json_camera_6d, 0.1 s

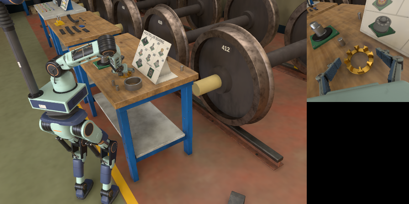R -223 -235 1951, 9 3 100, 99 -6 -8, 124. Base. Camera 1730, -9 -83 -55
{"arm": {"position": [-0.223, -0.235, 1.951], "rotation": [-0.063, -0.998, 0.031, 0.994, -0.065, -0.084], "gripper": 0.124}, "base": [0.000, 0.000, 0.000]}

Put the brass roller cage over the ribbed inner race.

{"arm": {"position": [-0.223, -0.235, 1.951], "rotation": [-0.062, -0.998, 0.032, 0.994, -0.065, -0.085], "gripper": 0.084}, "base": [0.000, 0.000, 0.000]}
